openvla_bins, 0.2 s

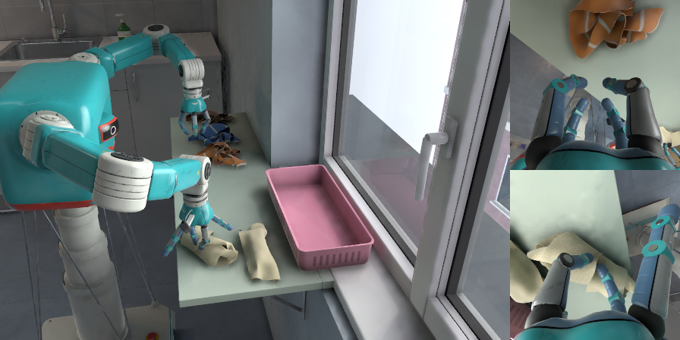R -145 188 1198, 0 89 46, -58 -38 72, 10, tips 0 -13 123, 94 0 110, 0 11 124, -95 0 110. L -207 -135 1605, -1 89 46, 99 -7 16, 34, tips 0 24 123, 24 0 123, 0 -24 123, -24 0 123. Base. Camera 768, -1 -88 -47

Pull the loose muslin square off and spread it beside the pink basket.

128 128 128 128 128 128 2 128 131 128 128 128 128 128 126 127 128 128 128 128 128 128 128 128 128 70 128 128 128 128 128 128 128 128 128 128 128 128 128 128 128
